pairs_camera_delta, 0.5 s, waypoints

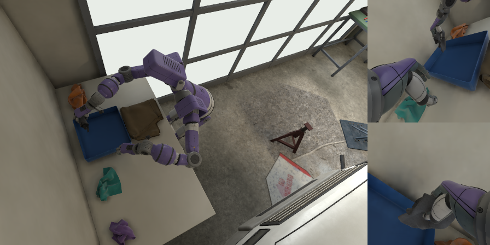R -692 -12 1403, -36 53 77, -81 23 -54, 13, tips 15 31 124, 21 59 126, 4 59 125, -13 55 122. L -370 185 1332, -31 42 85, 94 27 21, 51, tips 15 -14 124, 21 -80 126, 4 -80 126, -12 -81 122. Base. Camera 1469, 15 -46 -87

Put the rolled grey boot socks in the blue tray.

R: position x=-13 y=+24 z=+39 rotation rx=+1.3 ry=+1.1 rz=-2.4 grip=-13 thumb thumb_x=+2 thumb_y=+17 thumb_z=-5 index index_x=-1 index_y=-12 index_z=-4 middle middle_x=+1 middle_y=-5 middle_z=-2 ring ring_x=+1 ring_y=-2 ring_z=-1 | L: position x=+0 y=+0 z=+0 rotation rx=+0.0 ry=-0.2 rz=+0.2 grip=-1 thumb thumb_x=+0 thumb_y=+0 thumb_z=+0 index index_x=+0 index_y=+1 index_z=+0 middle middle_x=+0 middle_y=+1 middle_z=+0 ring ring_x=+0 ring_y=+1 ring_z=+0 | base forward=+0 left=+0 turn_left=+0.0
